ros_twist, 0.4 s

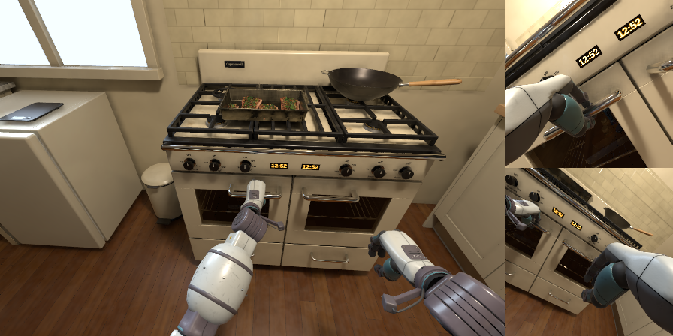R 669 -150 770, 33 8 -94, 91 26 33, 18, tips 21 39 153, 30 77 155, 6 77 154. L 867 263 675, 60 21 -77, -73 -26 -64, 0, tips 22 -49 151, 34 -62 153, 6 -56 151. Base. Head 22 37. Camera 242 34 1322, 74 30 -60, 38 -93 0

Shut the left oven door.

right_twist: {linear: {x: 0.000, y: 0.000, z: 0.000}, angular: {x: 0.00, y: 0.00, z: 0.00}}
right_gripper: {position: 0.017}
right_thumb: {thumb_x: 0.000, thumb_y: 0.000, thumb_z: 0.000}
right_index: {index_x: 0.000, index_y: 0.000, index_z: 0.000}
right_middle: {middle_x: 0.000, middle_y: 0.000, middle_z: 0.000}
left_twist: {linear: {x: 0.019, y: 0.004, z: 0.000}, angular: {x: 0.01, y: 0.00, z: 0.04}}
left_gripper: {position: 0.000}
left_thumb: {thumb_x: 0.000, thumb_y: 0.000, thumb_z: 0.000}
left_index: {index_x: 0.000, index_y: 0.000, index_z: 0.000}
left_middle: {middle_x: 0.000, middle_y: 0.000, middle_z: 0.000}
cmd_vel: {linear: {x: -0.001, y: 0.000}, angular: {z: 0.001}}
head: {pan: 0.00, tilt: 0.00}
